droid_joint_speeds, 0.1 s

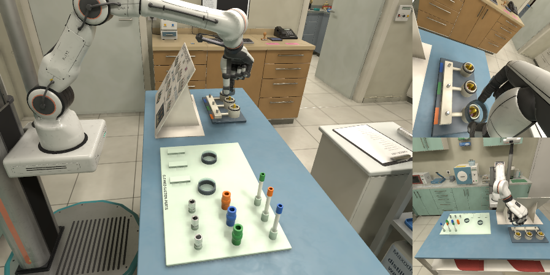R joints 6 27 74 13 80 -100, 708 64 150, -2 -1 -100, 48 87 -2, 27, tips 21 34 176, 22 100 178, 9 64 89, -14 61 79, -32 60 72. Torso joints 450. Base. Camera 440 -939 541, 15 84 -52, 99 -16 4

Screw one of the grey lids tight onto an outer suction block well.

[-0.33, 0.31, -0.40, -0.07, 0.17, -0.06, 0.91, 0.000, 0.000, 0.000, 0.000, 0.000, 0.000, 0.000, 0.000, 0.000, 0.000, 0.000, 0.000, 0.000, 0.000, 0.000, 0.000, 0.000, 0.000, 0.00]
